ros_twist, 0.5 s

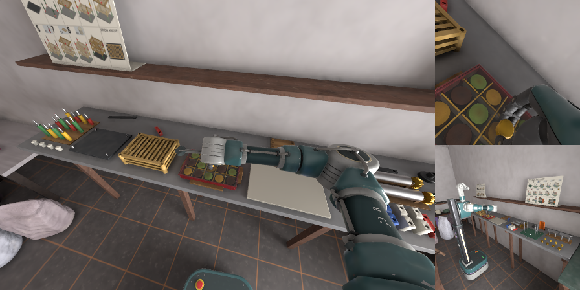R 498 92 47, -1 3 -100, 99 11 -1, 17, tips 16 30 124, 23 62 126, 6 62 125, -10 43 56, -22 42 51. Base. Head 9 46. Camera 134 10 544, 69 10 -72, 15 -99 0

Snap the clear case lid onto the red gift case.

twist: {linear: {x: -0.001, y: 0.000, z: -0.012}, angular: {x: 0.01, y: -0.02, z: 0.00}}
gripper: {position: 0.002}
thumb: {thumb_x: -0.005, thumb_y: -0.002, thumb_z: 0.001}
index: {index_x: 0.002, index_y: 0.001, index_z: -0.002}
middle: {middle_x: 0.000, middle_y: 0.000, middle_z: 0.000}
ring: {ring_x: 0.000, ring_y: 0.000, ring_z: 0.000}
little: {little_x: 0.000, little_y: 0.000, little_z: 0.000}
cmd_vel: {linear: {x: 0.000, y: 0.000}, angular: {z: 0.000}}
head: {pan: 0.00, tilt: 0.00}
